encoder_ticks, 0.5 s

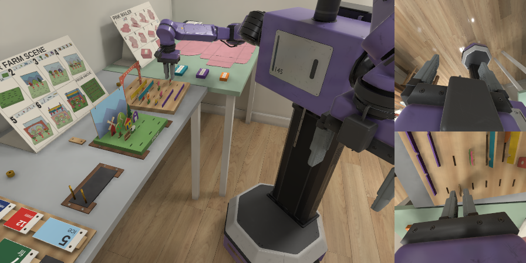R joints 124 128 63 115 29 124 -95, 270 -571 63, 0 0 -100, 69 -73 0, 16. L joints 161 -15 -32 100 49 -87 -10, 459 366 306, 0 0 -100, 0 -100 0, 94. Torso joints 710. Base. Camera 800 476 595, -44 -67 -59, -84 55 0
3460,3503,2763,3361,2380,3454,962,16,3884,1877,1683,3182,2601,1060,1937,94,710,0,0,2048

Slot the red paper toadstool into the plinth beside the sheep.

3472,3508,2726,3349,2378,3422,976,0,3884,1877,1683,3182,2601,1060,1937,94,710,0,0,2048
